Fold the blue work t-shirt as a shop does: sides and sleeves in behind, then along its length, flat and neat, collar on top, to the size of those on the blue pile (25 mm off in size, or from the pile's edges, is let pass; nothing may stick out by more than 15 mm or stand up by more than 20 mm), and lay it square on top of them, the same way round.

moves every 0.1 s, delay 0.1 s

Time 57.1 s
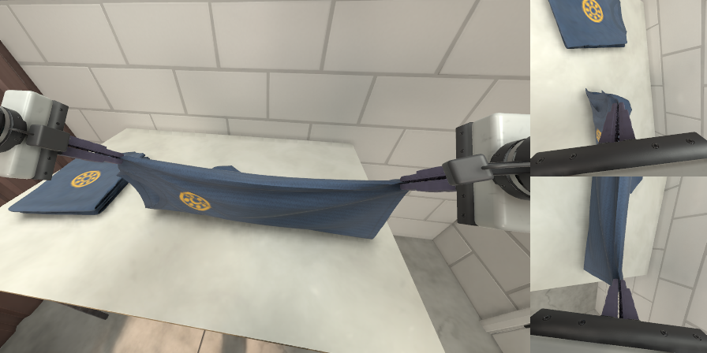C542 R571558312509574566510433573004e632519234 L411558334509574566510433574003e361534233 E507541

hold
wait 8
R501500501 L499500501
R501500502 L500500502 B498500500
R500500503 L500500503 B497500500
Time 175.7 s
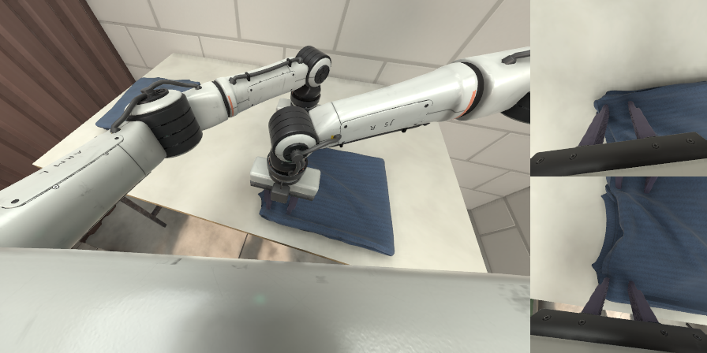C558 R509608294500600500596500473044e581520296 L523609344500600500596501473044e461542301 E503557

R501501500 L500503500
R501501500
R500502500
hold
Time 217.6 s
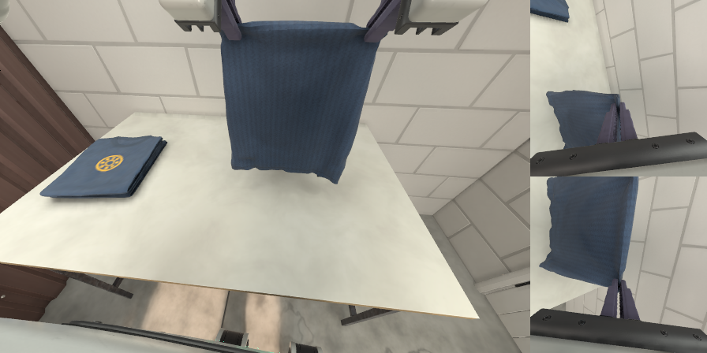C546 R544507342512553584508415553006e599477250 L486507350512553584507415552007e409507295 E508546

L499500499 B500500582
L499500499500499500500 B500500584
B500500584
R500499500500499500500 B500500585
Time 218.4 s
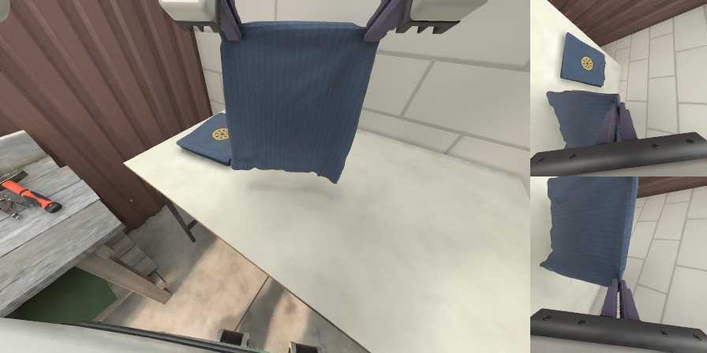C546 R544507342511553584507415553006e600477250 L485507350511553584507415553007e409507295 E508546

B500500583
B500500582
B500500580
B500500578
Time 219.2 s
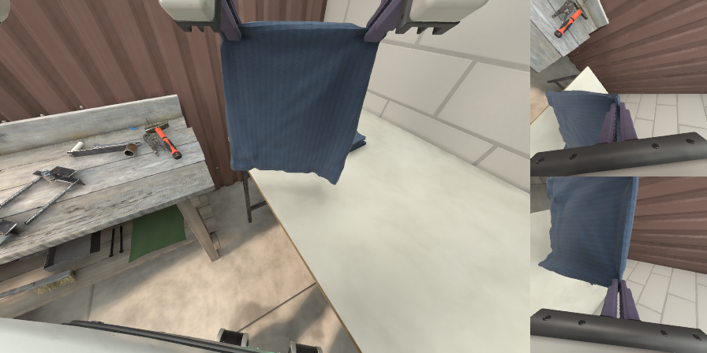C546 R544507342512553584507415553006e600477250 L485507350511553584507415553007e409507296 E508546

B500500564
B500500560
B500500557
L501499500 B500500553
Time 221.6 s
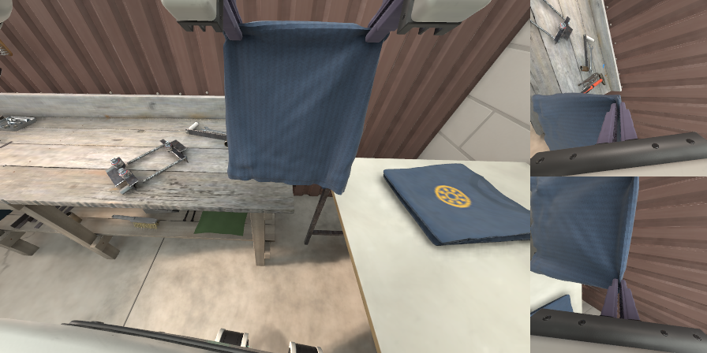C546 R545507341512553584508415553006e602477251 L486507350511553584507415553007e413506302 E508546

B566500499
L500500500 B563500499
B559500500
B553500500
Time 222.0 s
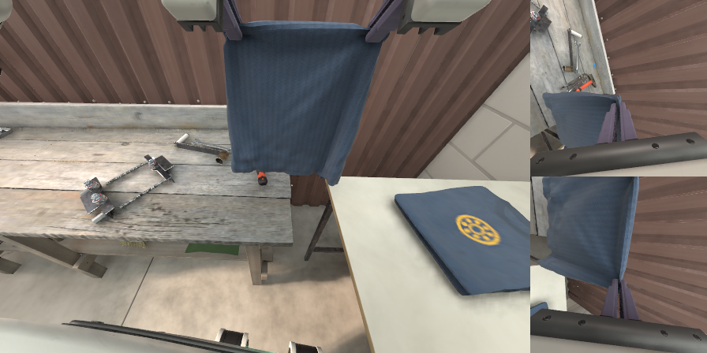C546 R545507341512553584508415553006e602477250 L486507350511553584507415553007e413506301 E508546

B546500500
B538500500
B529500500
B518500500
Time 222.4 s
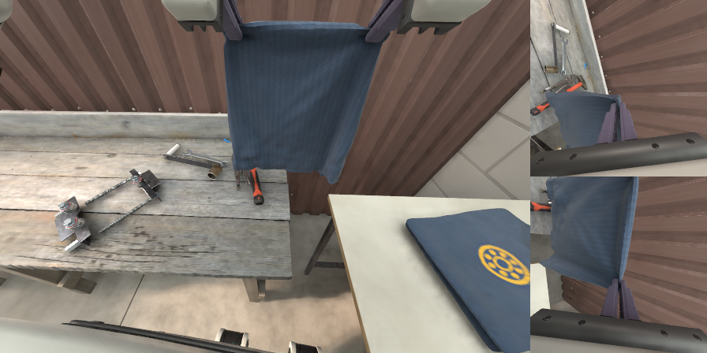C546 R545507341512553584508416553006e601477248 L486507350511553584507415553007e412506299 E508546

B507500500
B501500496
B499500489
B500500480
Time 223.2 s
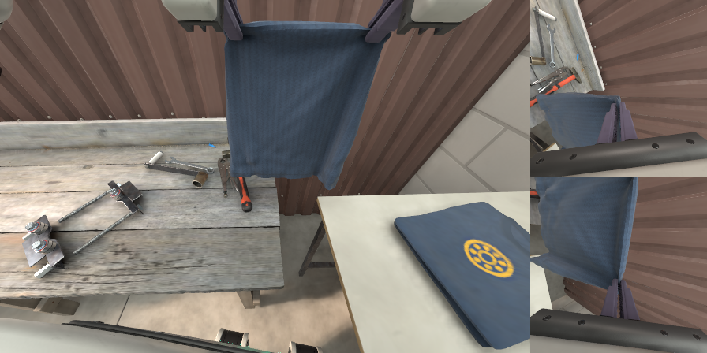C546 R545507341512553584508415553006e602477245 L486507350512553584508415552007e414507300 E508546

R501500500 L501500500 B501500443
B500500437
B500500431
R501499499 B500500427
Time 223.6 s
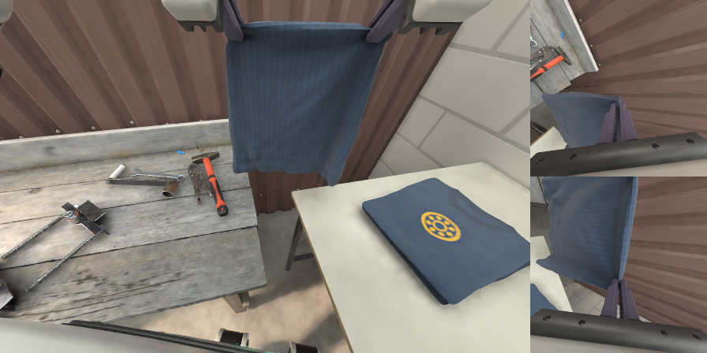C546 R545507341512553584508415553006e602477244 L486507350512553584508415553007e415507300 E508546

L501499500 B500500424
B500500421
B500500419
B500500419
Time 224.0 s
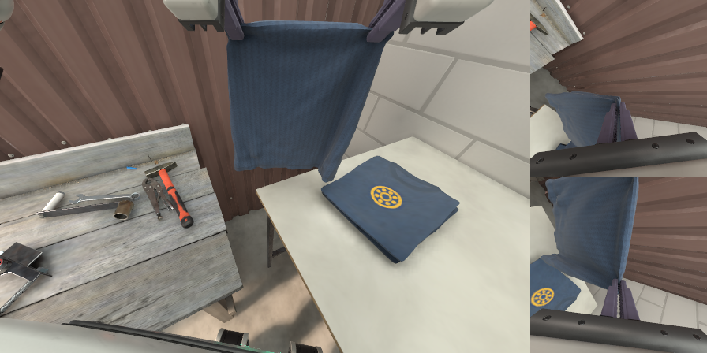C546 R545507341512553584507415553006e602478247 L487507350512553584508415553007e412506298 E508546

B500500420
B500500420
B500500422
B500500425
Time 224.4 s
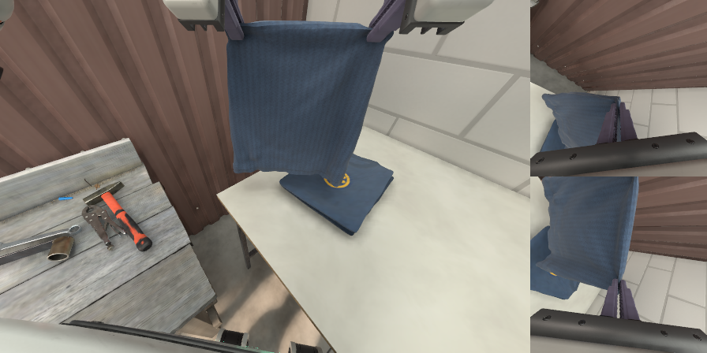C546 R545507341512553584507415553005e603478244 L487507350512553584508415553007e415506301 E508546

B500500429
B500500434
L499500500 B500500439
B500500445
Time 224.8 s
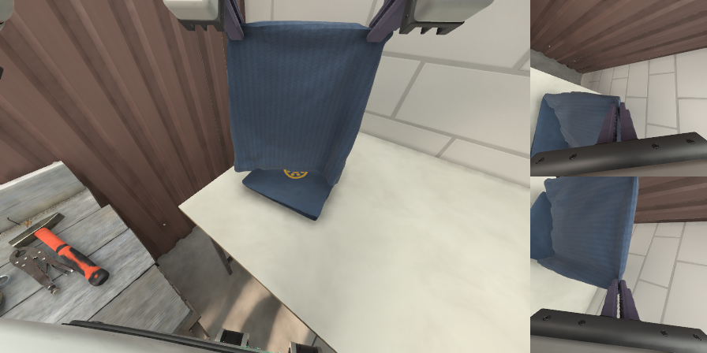C546 R545507341512553584507415553005e602478244 L487507350512553584508415553007e414507300 E508546

B500500452
B500500460
R499500500 L499500499 B500500467
B500500475
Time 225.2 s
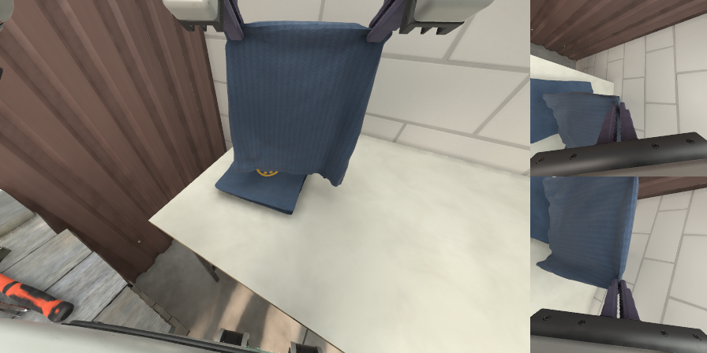C546 R545507341512553584507415553005e602478246 L486507350512553584508415553007e413507299 E508546

B500500484
R499500500 L498500500 B500500492
hold
R499499500
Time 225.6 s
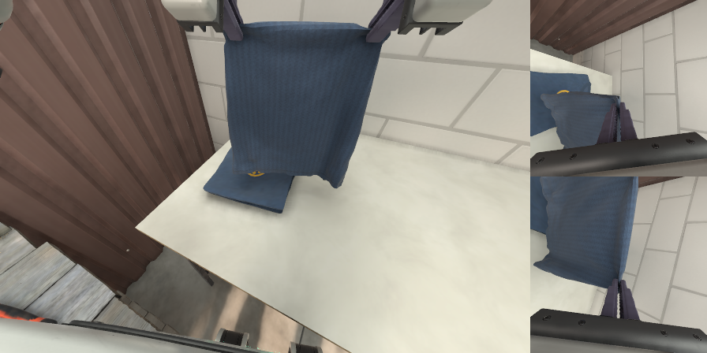C546 R545507341512553584507415553005e601477247 L486507350512553584508415553007e412507298 E508546

L500499500
hold
hold
hold
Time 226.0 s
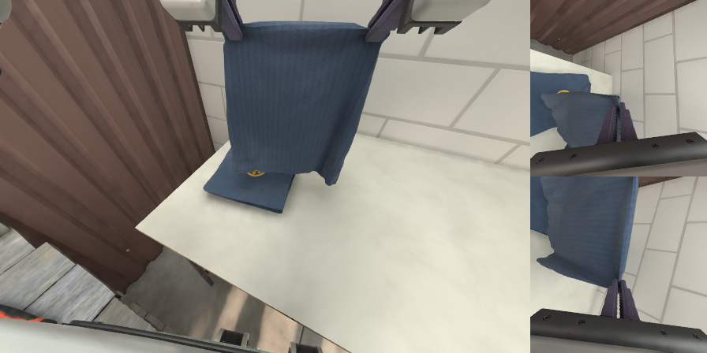C546 R545507341512553584507415553005e601477247 L486507350512553584508415553007e412507298 E508546

hold
hold
hold
hold
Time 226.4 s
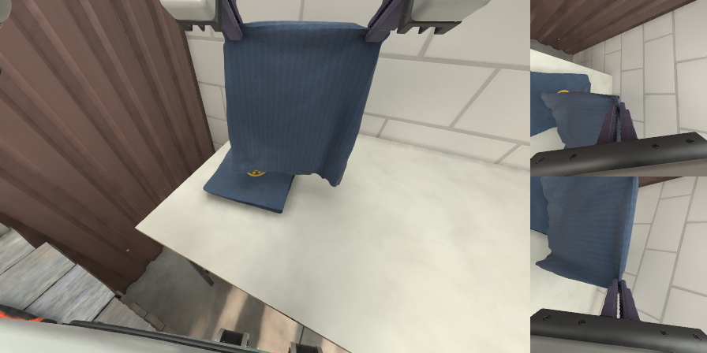C546 R545507341512553584507415553005e601477247 L486507350512553584508415553007e412507298 E508546

hold
hold
hold
hold
R500500500
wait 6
R495500505 L495500507
R490500511501501500500 L490500515501501500500
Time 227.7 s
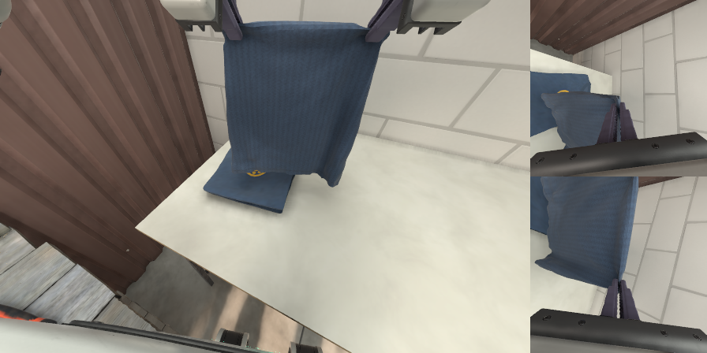C546 R544507342512553584508415553005e600477248 L485507351512553584508415552007e411507298 E508546

R484500519501502500500 L485501524501502500500
R482500524502503500500 L483500530501503500500
R482501526502503500500 L483500533502503499500
R483501527502502500500 L485501533
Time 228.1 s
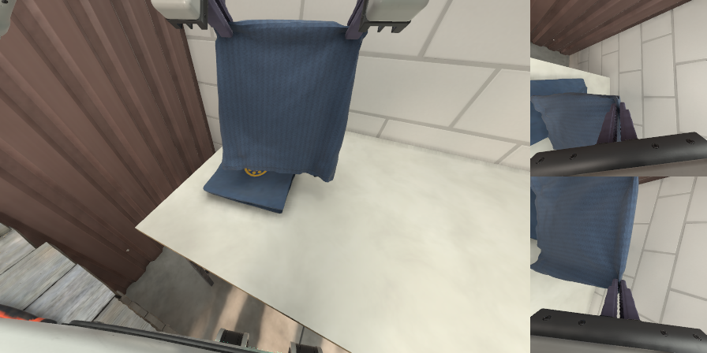C546 R537507352515552584509415551005e590476256 L479507363516552584509414551007e405512297 E508546

R485500527502502500500 L486501533502502500500
R488501527502502500500 L488501532502503500500
R489501527502502499500 L489501532502503499500
R490502527502503499500 L491501532502502499500
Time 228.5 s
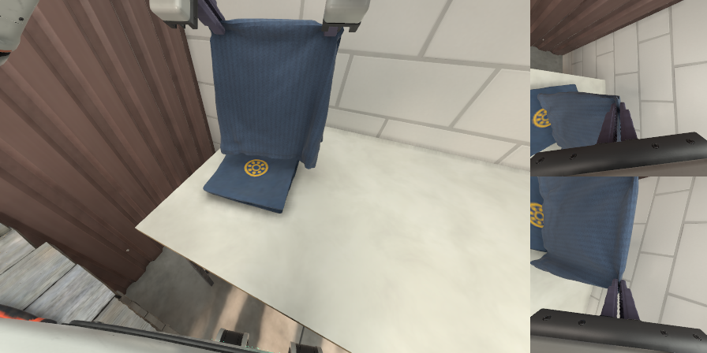C546 R531508364519550585510413549005e580478264 L473507377519550585510413549007e403516297 E508546

R492501528503503500500 L492502532502502500500
R493501528503502500500 L494502531503502500500
R495502527502502500500 L496502530503502500500
R496502526502502500500 L498502530502503500500
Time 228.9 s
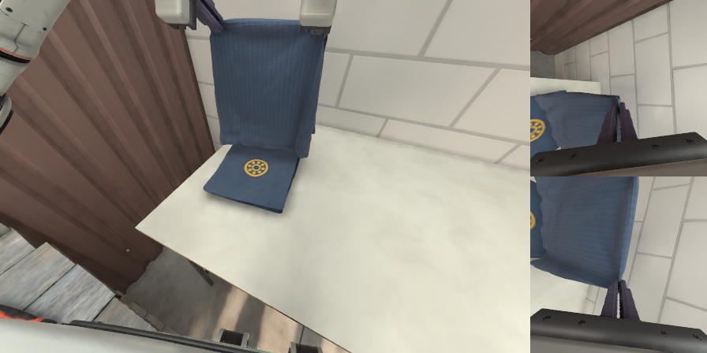C546 R527509376522548585512412546005e570481270 L470509391522547585512412546007e405519298 E508546

R498502526502502500500 L499502530502503500500e507500503
R499503526502502500500 L500502529502502499500
R501503526503502499500 L502502528503501499500
R503504527504501499500 L505504529504501499500
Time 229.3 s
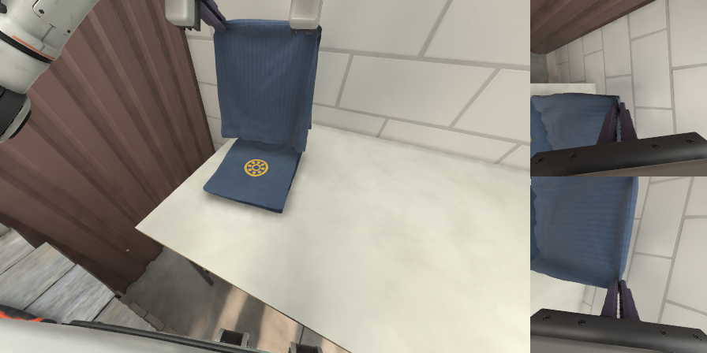C546 R527510388525545585513411544005e562487276 L470510405525545586512411543007e409519300 E508546

R507506530505500499500 L507506531504500499500
R509507532505500499500 L509507532504500499500
R510509533505500499500 L511509532505500499500
R511511532504500499500 L511511531505500499500
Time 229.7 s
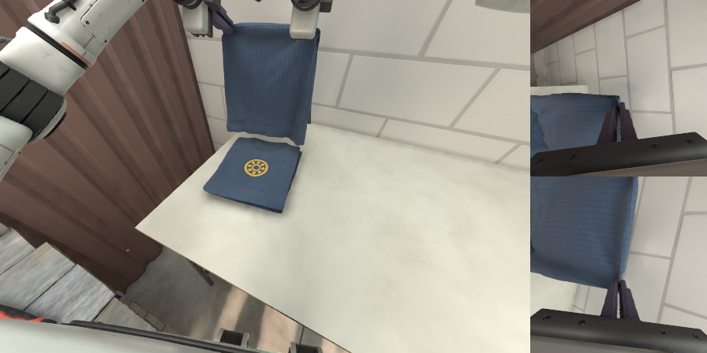C546 R530513400526540588512409539005e557493280 L474512417526541587512409539007e416520303 E508546

R511513530504500499500 L510513529505500499500
R510514527505500499500 L509514527505500499500
R507518524504500499500 L507517523504500499500
R505521520503500499500 L506521519503499499500
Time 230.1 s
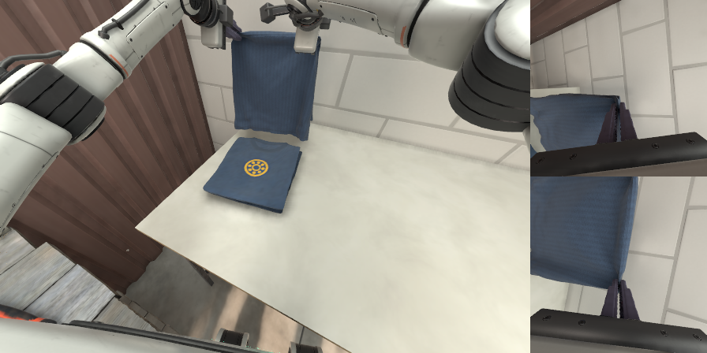C546 R535520414527535590510406533005e549507286 L478520430527534590510406533007e429523306 E508546

R504520514 L503520514
R503516509 L502516509
R502508504501500500500 L502508503
hold
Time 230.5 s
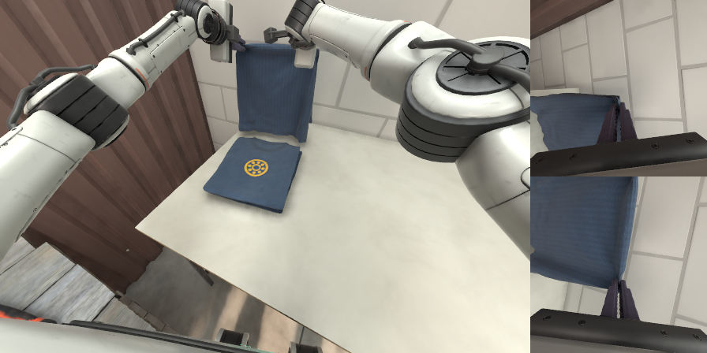C546 R536527418527533591509406532005e544515287 L480527435526533591509406532007e434526307 E508546

L500499500501500500500
R500499499
hold
hold
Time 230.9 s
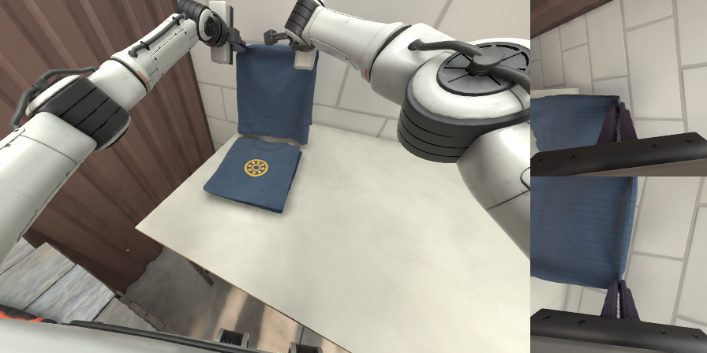C546 R536527418527533591509406531005e545514287 L480527435527533591509405531007e434526307 E508546

hold
hold
L499499500
hold
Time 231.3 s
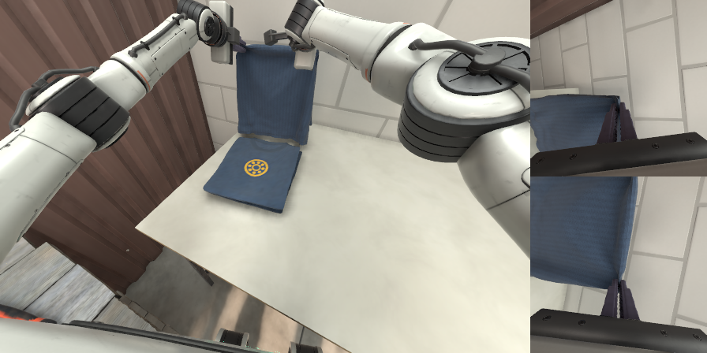C546 R536527418527533591509406531005e545514287 L479527435526533591509405531007e434526307 E508546

hold
hold
L500499500
hold
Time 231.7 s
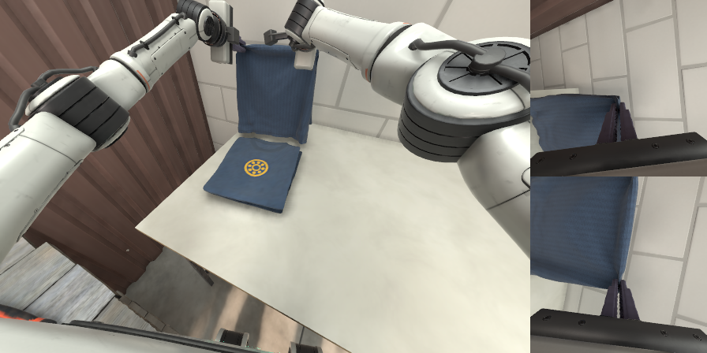C546 R536527418527533591509406531005e545514287 L479527435526533591509405531007e434526307 E508546

hold
hold
hold
hold
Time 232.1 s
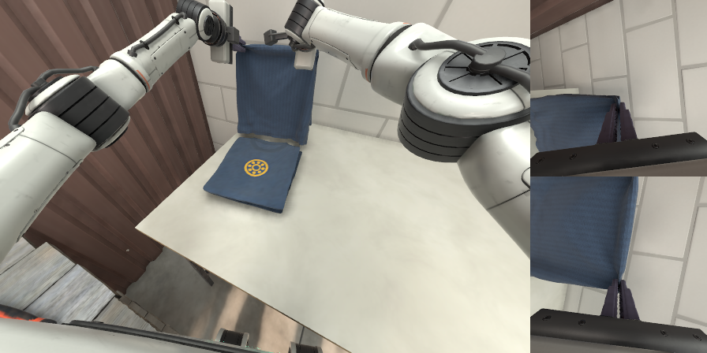C546 R536527418527533591509406531005e545514287 L479527435527533591509405531007e434526307 E508546

hold
hold
hold
hold
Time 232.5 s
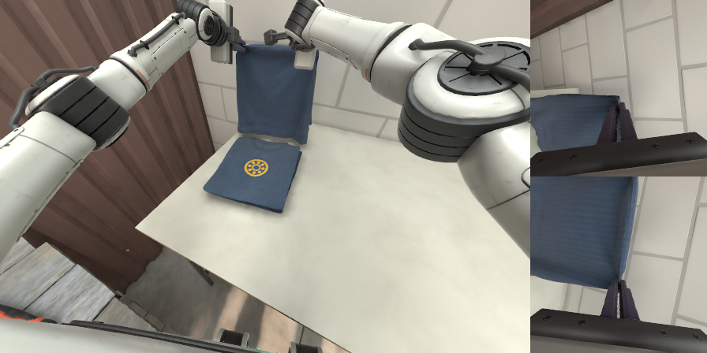C546 R536527418527533591509406531005e545514287 L479527435527533591509405531007e434526307 E508546

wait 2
R498500494 L498500494
R496500487 L495500486499500500500
R494499480499500501500 L492500479
R492500474497500501500 L492501474498500500500e466505494
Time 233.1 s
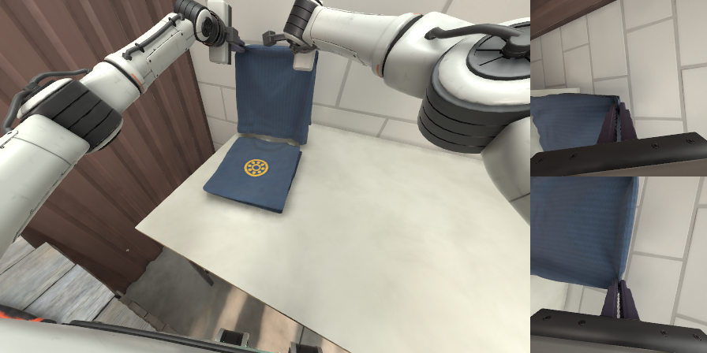C546 R535527415527532591509405531005e550510287 L478527432526533591509406532007e429528306 E508546

R492502472e518474491 L491503472498501501500
R492503472498500501500 L491502472498501501500
R492504472497500501500 L491503472497500501500
R492504472497500501500 L492505473497500501500
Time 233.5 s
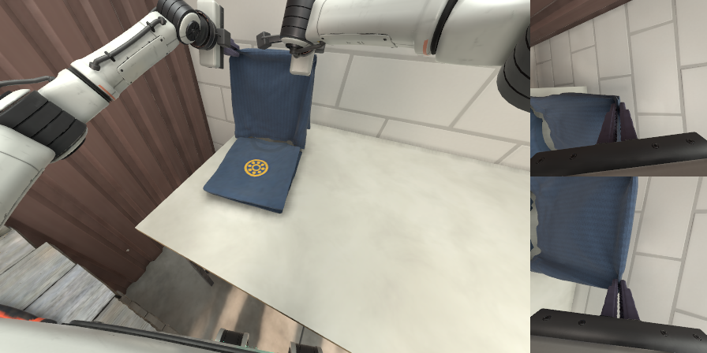C546 R531528402526536590510407534005e560497282 L474528419526536589510407534007e412530303 E508546

R492505473497501501500 L492506473497500500500
R492508473497501501500 L492507473497500500500
R492510474497500500500 L492510473497500501500
R492511474497500500500 L492512474497501501500
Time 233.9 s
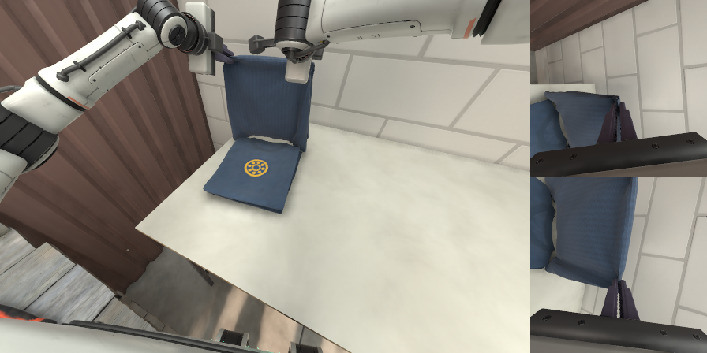C546 R528531390526540588511408538005e564492279 L471531407526540588511408538007e402533298 E508546

R493513474497500501500 L492512475497501501500
R493513475497500501500 L492512475497500501500
R493513476497501501500 L493514475497500501500
R493515476497501501500 L493515476497500501500
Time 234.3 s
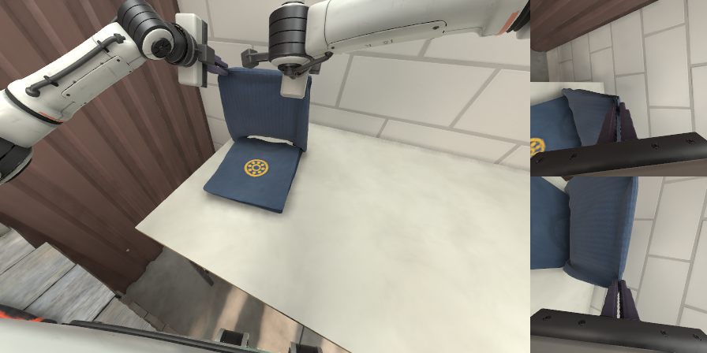C546 R524537379525544586512410542005e566490277 L468536396526544586512410542007e394535293 E508546

R493516477497500501500 L493516477497500501500
R494517477e500496497 L493517477497500501500
R494517477498500501500e498496497 L493517478
R493518478497500501500 L493518478497500501500
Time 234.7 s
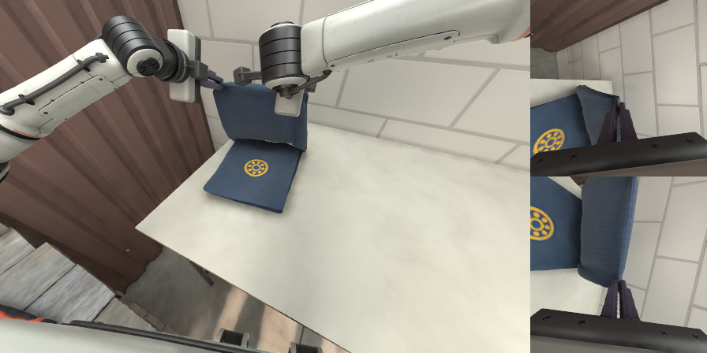C546 R521544369525546585513411545005e566488276 L464543385525547585513412545007e388537288 E508546

R493519479497501501500 L494519478497500501500
R494520479497501501500 L494520479497500501500
R494520479497500500500 L494520480
R494521480497500500500 L494520480498500500500e487500486
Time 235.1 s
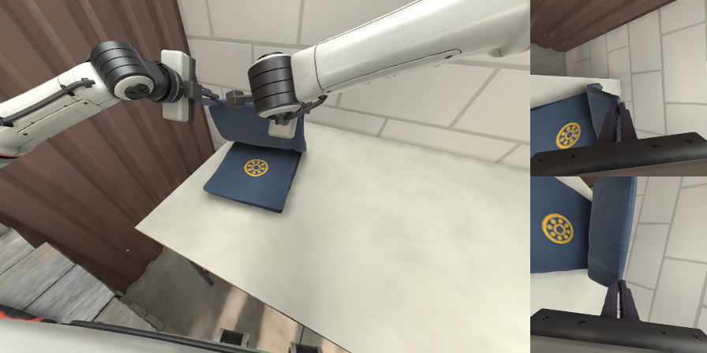C546 R518552359524550583514413548005e566489277 L462552376524550583514414548007e382539283 E508546

R495521480 L494521480498500501500e489500487
R495521480498500501500 L494521481498500501500
R495522481498500501500 L494522481498500501500
R494522482498500501500 L494522481498500501500
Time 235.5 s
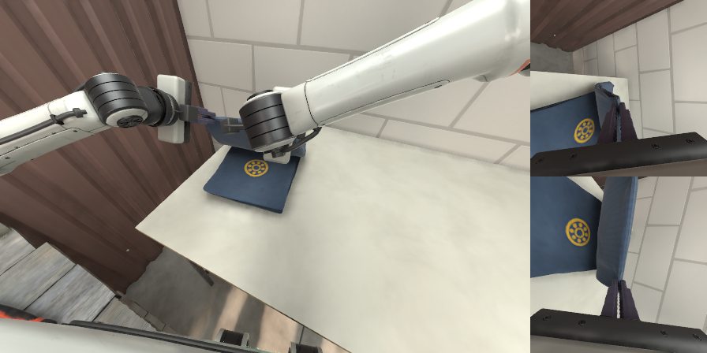C546 R516561351524553582515415551005e563491278 L459561367524552582515415550007e377541277 E508546

R494523482498500500500 L495522482498500500500
R495523482 L495523482498500500500
R495523482499500500500 L495523483
R495523483 L495523483
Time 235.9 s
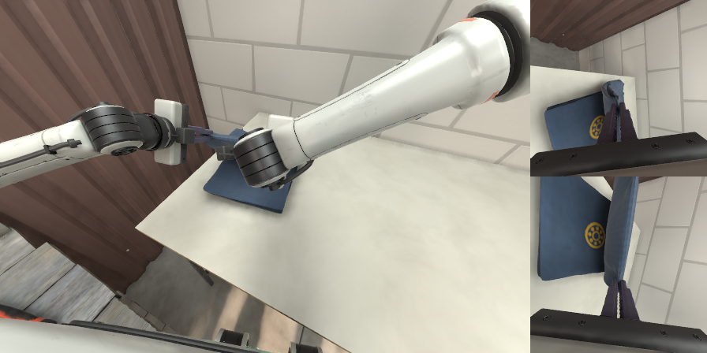C546 R514572343524554581515416552005e560494281 L457571359524554580515416552007e374543271 E508546

R495523484499501501500 L494523483499500500500
R495524484e487509504 L495524483
R496524484499500500500 L496524484
R495524484 L495524485
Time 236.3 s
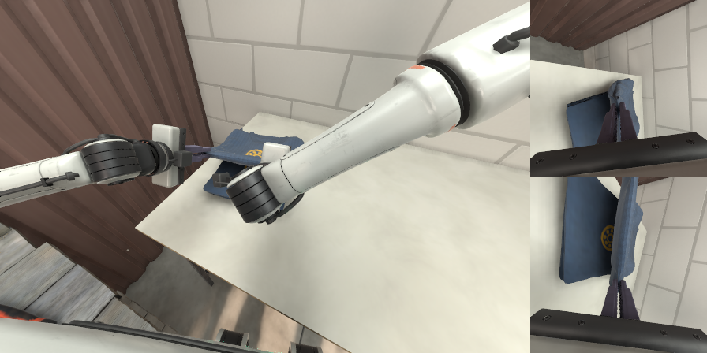C546 R511582336524555580516417553005e554499283 L455581352524555580515416553007e370544265 E508546

R496524484500500500500 L495524485
R496525485e489522508 L495525485
R496525486501500500500e492530510 L496525485501501500500
R496525487501500500500e491528508 L496525486
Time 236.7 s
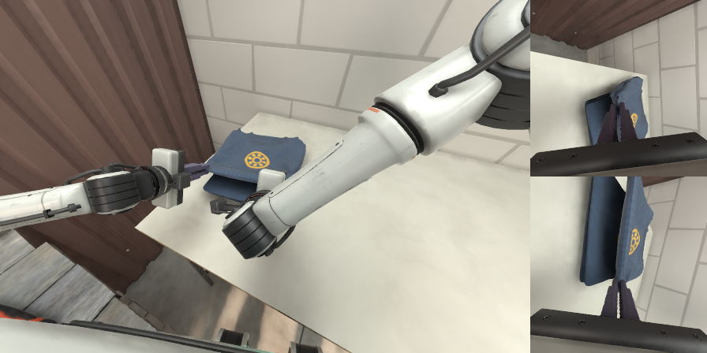C546 R510591330524555580515416553005e550505285 L453591346524555580515416553007e369545261 E508546

R496520489501500499500e488521504 L497520489501500500500
R498514492501500499500e493517503 L498514492
R499507496e498512502 L499507496
R500502498e501505501 L499503498500500500500
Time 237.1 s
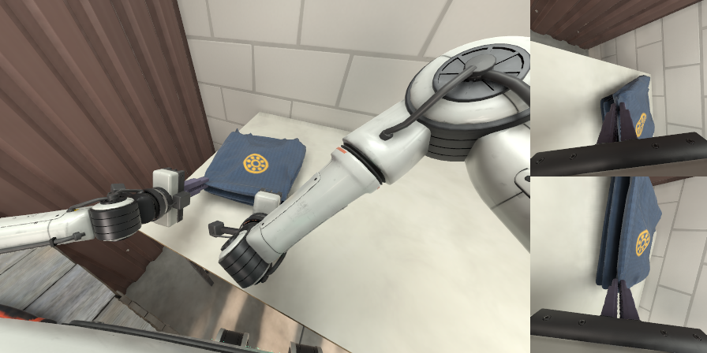C546 R508600325524553581515415551005e546516288 L452600341524553581515415551007e368547258 E508546

R500500499500500501500
hold
hold
hold
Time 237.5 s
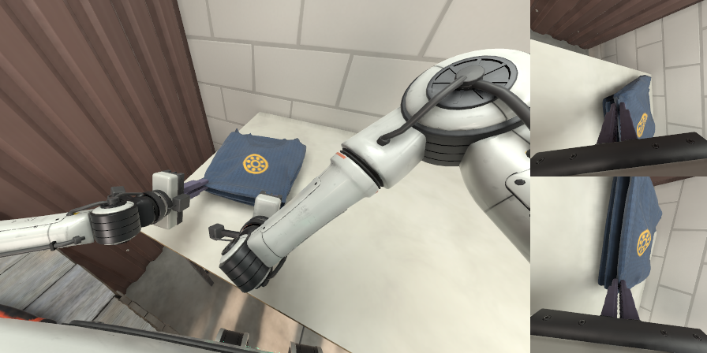C546 R508600325524553581515415551005e547516288 L451600341525553581515415551007e368547257 E508546

R500500500
L500500500
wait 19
R501493501499500500500 L500493501
R501484503 L501484503499500501500
R502474505498500501500 L502474506497499501500
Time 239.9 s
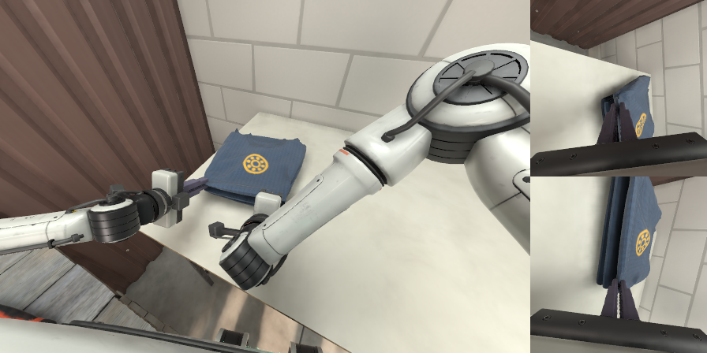C546 R508597325524554581515416551005e548514288 L452597342524554581515416551007e368546258 E508546

R502468506497500501500 L503469508497499501500
R503466508496500500500 L503467509497500502500
R503467510496500500500 L503467510497500502500
R504467512497500501500 L504467513496500501500
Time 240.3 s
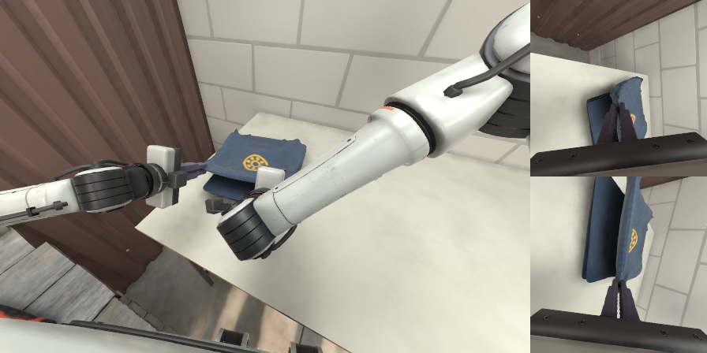C546 R510583329523558578516419556005e557504285 L453583346522558578517418555007e369543262 E508546

R504467514497500502500 L505468514496500501500e508492518
R504468515496500501500 L505468515496500501500e510490520
R505469516496500501500 L504469516496500501500
R505469517496500501500 L504469517496500501500
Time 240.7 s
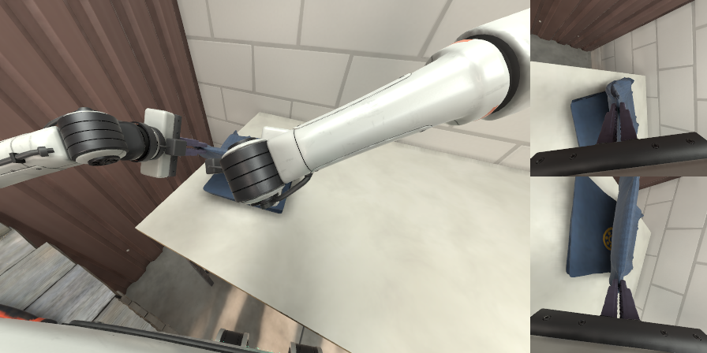C546 R511569335522563574517422561005e565497282 L455569352522563574518422561007e373540271 E508546

R505468517496500502500 L505469516496500501500
R505468516496501502500 L505468516496500501500
R505468516496501501500 L505468516496500502500
R504469516497500501500 L505468516497499502500
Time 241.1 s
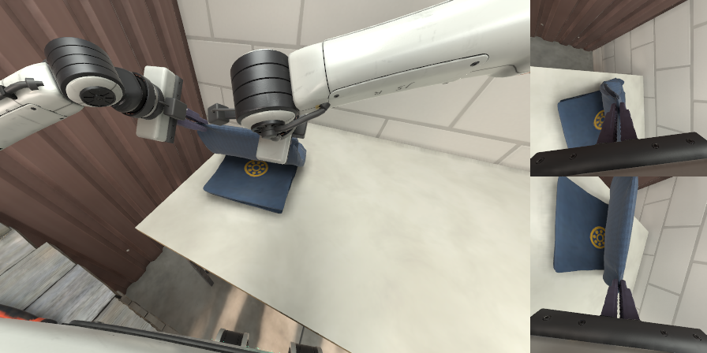C546 R514555342521568570519427566005e571493279 L457555359521568570520427566007e380535281 E508546

R504468517497500501500 L505468517497499501500
R505467516497500501500 L504468516497500501500
R504468514497500501500 L504468514497500501500
R503468510497500501500 L503467511497500501500
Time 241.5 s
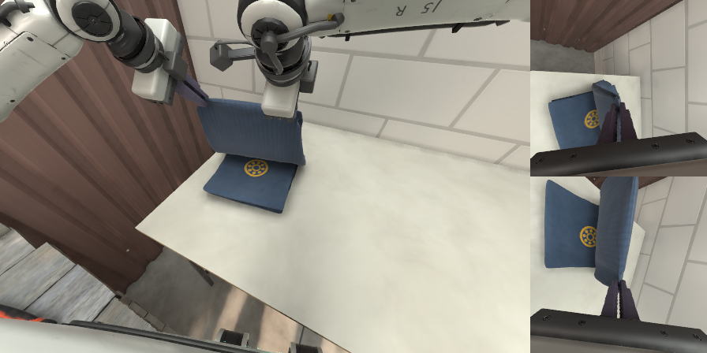C546 R515541349520572566520431569005e572490277 L459541366519572566521431569007e389529289 E508546

R502467507497500501500 L502466508497500501500e517478511
R501466505497500501500 L501466505497499501500e517476509
R501465503497500501500 L501465503497499501500
R501464502497500501500 L501465503497500501500
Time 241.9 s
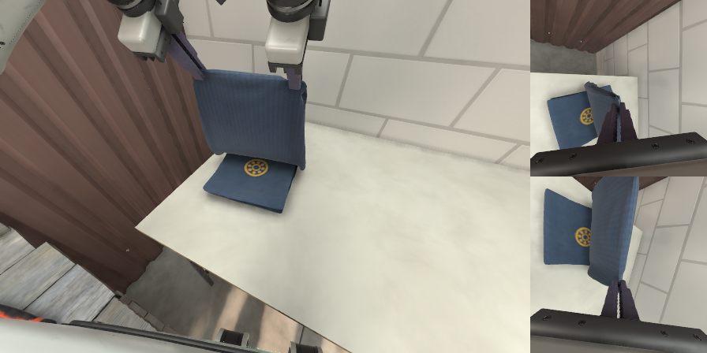C546 R516526352519576562521435573005e569486274 L460526368518576562521435573007e397519294 E508546

R500466502497500501500 L500465502498500501500
R500472501498500500500 L500471501498500501500
R500480500499500500500 L500479501
R500489500 L500489500
